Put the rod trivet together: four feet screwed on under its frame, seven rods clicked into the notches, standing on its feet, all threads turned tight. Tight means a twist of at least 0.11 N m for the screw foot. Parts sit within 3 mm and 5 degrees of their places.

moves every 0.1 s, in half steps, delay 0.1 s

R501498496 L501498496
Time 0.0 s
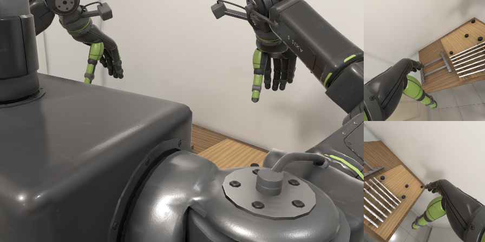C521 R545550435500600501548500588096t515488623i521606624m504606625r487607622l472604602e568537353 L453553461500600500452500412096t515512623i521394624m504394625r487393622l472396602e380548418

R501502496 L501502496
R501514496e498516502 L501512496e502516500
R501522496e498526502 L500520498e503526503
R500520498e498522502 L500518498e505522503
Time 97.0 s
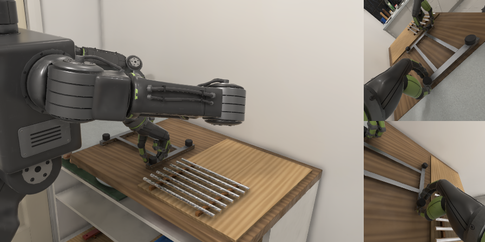C521 R481620484500600500584500554030t516524624i524569626m507569625r490543557l478541552e524558430 L467620555500600502439499580030t515475624i524431626m506430626r490458557l478458552e390555543

R499494496502398500500t499500500r500499504l500500503 L499492494500412500500l500501503e430464512
R501496496502398500500r500501503l500500503 L499494494498424498500m500501500r500500504e453460508
R502494498502402500500r500500502l500500502 L501494496500434498500r500500502l500500502
R502496498500410502500r500500502 L498498498500442500500r500500502
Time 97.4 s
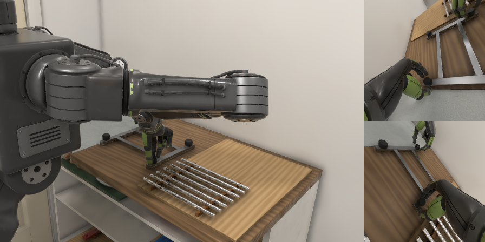C521 R481620483501600500518500598033t515523624i524571626m507571626r490542563l478540557e531548412 L467619555500600502403500523033t515477624i524429626m506429625r490459564l478460556e375548546

R500494500500418502500 L500494498498450500500r500500502
R500496502502430502500r500499501l501500501 L498498498498458500500l501500502
R502496502502442502500r500499501e496460509 L498498498500462500500e511472498
R502496500502454500500r500499501e496478511 L498498498500462500500
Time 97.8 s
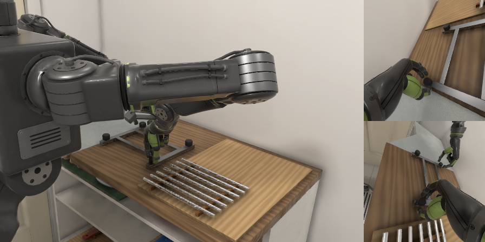C521 R482619483500600499462501592033t515523624i524571626m507571626r490541565l479540558e532537407 L467619555500600502401500488033t515477624i524429626m506429625r490459566l479460559e374538546

R500496500502460500500l500499501e498494508 L499496496500458500500e506500499
R498498500500464500500e502512502 L499498496500448502500
R498498500500464500500 L498498498500434500500
R498500498500456500500 L502496498502420500500
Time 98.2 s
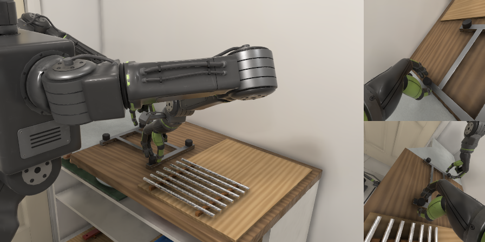C521 R482619484500600499439501579033t515523624i524571626m507571626r490540566l479539559e532535409 L467619555499600501408500460033t515477624i524429626m506429625r490459566l479460559e375537546

R498500498500444500500 L502498500502406500500
R500500498500430500500 L502500498500400500500e570516490
R500500500500416500500 L502500498500396500500
R498500500500406500500 L500500500502394500500
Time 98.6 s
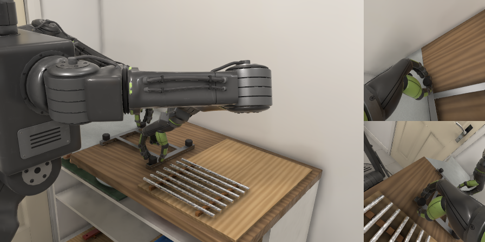C521 R482619484501600499409501541033t515523624i524571626m507571626r490540566l479539560e532543411 L467619555500600501461501408033t515477624i524429626m506429625r490459566l479460559e384541545

R496500501500400500500e475524579 L498502498500396502500e585524473
R496502501500398500500 L498504498500396502500e589520466
R496502499500402500500e464506584 L498502498500398502500e582518462
R498500498500434500500 L499500496500430502500
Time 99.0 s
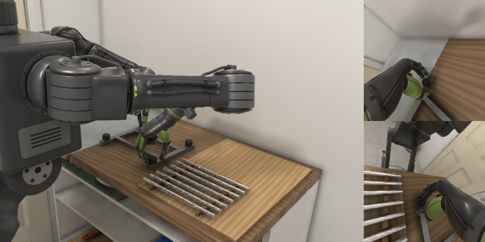C521 R481620484500600500405500469033t515523624i524571626m507571626r490540566l479539560e527549426 L468620555501600501537501407033t515477624i524429626m506429625r490459566l479460559e402546540

R500498500500472498500
L497500497
R498498498 L497498497500500500500
hold
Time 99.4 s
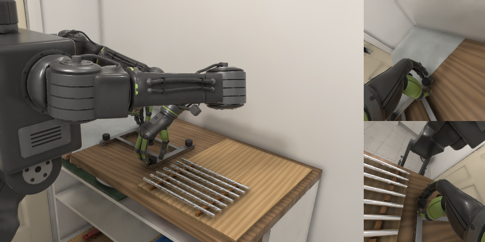C521 R482620484500600500413500450033t515523624i524571626m507571626r490540566l479539560e524549433 L468620554500600501556501417033t515477624i524429626m506429625r490459566l479460559e408548536

Rt500503500i500496500m500496500 Lt500497500i500504500m500504500
R498498500t500504500i500495500m500494500 Lt500495500i500506500m500505500
Rt500504500i500495500m500494500 L498498500i500506500m500505500
R496498499t500503500i500495500m500495500 Lt500496500i500505500m500505500
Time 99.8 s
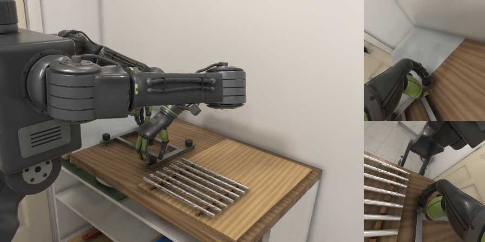C521 R482620484501600500413500450026t515526624i524567626m507567626r490540566l479539560e524549433 L468620554500600501556501417025t515474624i524433626m506433625r490459566l479460559e408548536

Rt500503500i500496500m500499499 Lt500496500
R498498498500502500500t500503500 Lt501491498i499505499m500504498r500500499
R500498498500506500500m500497499 L498498500500504500500t502480493i498510496m499509495r500500497l500500498
R500498498500536500500t501513496i499492497m499491497r500501498l500500498 L498498500500540500500t502475491i498512496m499511495
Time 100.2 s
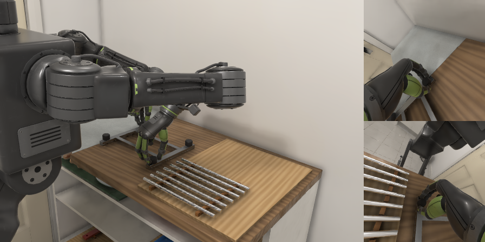C521 R481620484501600500413500451022t515528624i524564626m507566625r490540566l479539560e524549433 L468620555500600501556501417020t515471624i524437626m506436625r490459566l479460559e408548536

R500500498500576500500t502522492i498487495m499486495r500500497l501500497e527498440 L496496499500582500500t501483494i499507497m500508497r500500497l501500497e444474531
R500498498500598500500t503522492i498488496r500500497 L495496497500604498500t500487496i499506498m500506498r500500497
R500498498500600500500t503520493i498490497m500489496r500500497l501501497e529486420 L495496497500610498500t500485495m500507497l501499498e415474533
R498498498502594500500r500500497 L496496499500610500500t500483495i499508498m500508497r500500497l500500498
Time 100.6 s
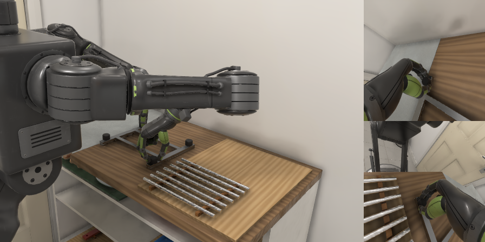C521 R481620484500600499400500504018t515530624i524562625m506564625r490540563l479539557e528549422 L467620554500600501499501400018t516470624i524437625m506436625r490460562l479460556e398544541

R498498498502584500500t503518494i499491497r500500497l500500498 L496496499500610500500t500483494l500500498e416482519
R501498496500572500500t503516495i499492497m499490496r500500497l500500498 L496496499500602498500r500499497l500500498
R501498496500562500500t502514496i499493498m499491497l500500498 L498496500498592498500t500484495i498508497r500499497l500499498e443480506
R498498498500550500500t502513496m499492497r500501497l500501498e499462494 L498496502498580498500t499484495l500499498
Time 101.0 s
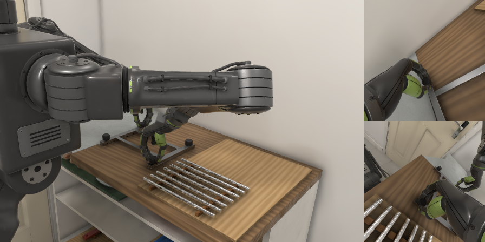C521 R481620484500600499419501559018t515530624i524562625m506564625r490540559l479540554e532543410 L467620554499600501429500430018t516470624i524437625m506436625r490459559l479460553e381540546

R498498498500542500500l500501498e501468494 L498496502500570498500
R499498496500536500500t502512496i499494498e502490492 L498494502500556498500t499485495r500499499l500499499e484498501
R499498496500534500500t502512497r499501499l500501499 L500494502500544498500
R497498495500534498500 L498496502500538498500t499483495
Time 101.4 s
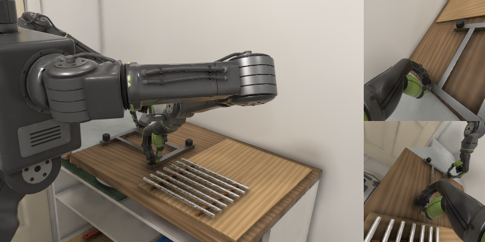C521 R481620484499600500441500581018t515530624i524563625m506564625r490541557l478541551e532538408 L467620555500600501404500470018t516470624i524437625m506436625r490458557l478458552e375536546

R497498495500536498500t502514496i498492498m500491497r500502499 L498494502502534498500t499483494i499509497m500509496r499499499
R499498496500544500500 L499496504502532500500
R499498496498552500500 L499496504500534500500
R499500496498560500500t502513496 L500494502500538500500
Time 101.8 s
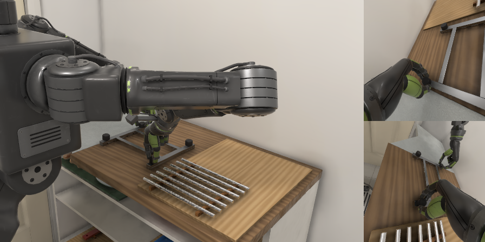C521 R481620484500600500468500595018t515530624i523563625m506564626r490543556l478541551e533542405 L467620555500600502400500496018t516470624i524437625m507436625r490457556l478458551e374539546

R499500496500568500500 L497494503500542498500
R501498496500576500500t502511497i499493498m500492497 L497494503500550498500
R499498496500584498500e487544550 L499494504500558500500
R498500498498592498500t501510497 L499494504500566500500t498482494i498510497m499510496
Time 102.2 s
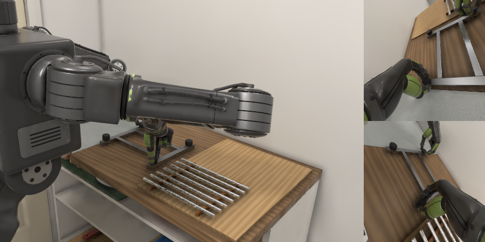C521 R481620484499600501519500598019t515530624i524563626m506564626r490543556l478541551e532553406 L466620555500600502405499530018t516469623i524437625m507436625r490457556l478458551e373548546

R498498498498598500500m500493497e469544587 L499496504498574500500e559528492
R499498496498602500500e461536596 L500496502498582500500
R499498496498602500500e455530595 L500494500500586498500
R499498494498570498500 L500494500500560498500t495484494i498512496
